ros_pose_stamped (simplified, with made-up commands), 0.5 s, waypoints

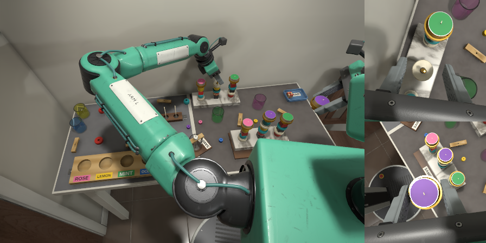R 369 -54 338, 7 49 -87, 99 -13 0, 46. L 650 224 158, 19 -46 -87, -92 -38 0, 54. Base. Camera -59 250 788, 57 13 -81, 15 -99 -4
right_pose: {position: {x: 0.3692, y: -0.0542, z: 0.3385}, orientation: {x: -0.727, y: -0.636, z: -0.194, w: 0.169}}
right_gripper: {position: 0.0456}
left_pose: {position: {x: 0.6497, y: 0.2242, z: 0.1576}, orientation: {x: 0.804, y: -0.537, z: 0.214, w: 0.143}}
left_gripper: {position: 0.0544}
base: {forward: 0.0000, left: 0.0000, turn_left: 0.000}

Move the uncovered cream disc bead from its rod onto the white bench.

right_pose: {position: {x: 0.3692, y: -0.0539, z: 0.3386}, orientation: {x: -0.727, y: -0.637, z: -0.194, w: 0.169}}
right_gripper: {position: 0.0326}
left_pose: {position: {x: 0.6502, y: 0.2251, z: 0.1240}, orientation: {x: 0.804, y: -0.537, z: 0.214, w: 0.142}}
base: {forward: 0.0000, left: -0.0001, turn_left: 0.000}
